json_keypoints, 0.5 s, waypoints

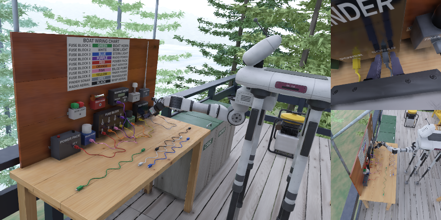R 966 -166 56, 71 -2 -71, -2 -100 1, 23. Base. Camera -51 1485 732, 44 -85 -30, -87 -49 11
{"arm": {"points": [881.5, -163.6, 140.8, 966.9, -144.8, 55.9, 966.0, -187.4, 56.3]}, "base": [0.0, 0.0, 0.000]}

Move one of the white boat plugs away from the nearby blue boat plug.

{"arm": {"points": [875.8, -163.0, 149.8, 960.9, -142.3, 64.6, 960.1, -188.1, 64.9]}, "base": [0.1, 0.3, 0.000]}
